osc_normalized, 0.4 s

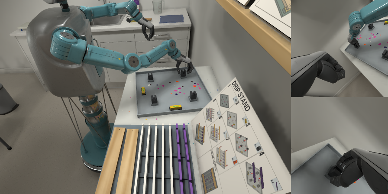R 661 -67 46, -1 1 -100, 99 -12 -1, 42, tips 15 18 125, 21 75 126, 4 75 125. L 483 159 212, 0 0 -100, -95 32 0, 0, tips 14 -42 123, 21 -50 125, 4 -49 124. Base. Camera 282 -989 675, 9 76 -65, 98 -19 -8

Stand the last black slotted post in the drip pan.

[-0.001, 0.000, 0.105, 0.000, 0.000, 0.000, 0.12, 0.000, 0.000, 0.000, 0.000, 0.000, 0.000, 0.000, 0.000, 0.000, 0.000, 0.000, 0.000, 0.000, 0.000, 0.000, 1.00, 0.000, 0.000, 0.000, 0.000, 0.000, 0.000, 0.000, 0.000, 0.000, 0.000, 0.000, 0.000]
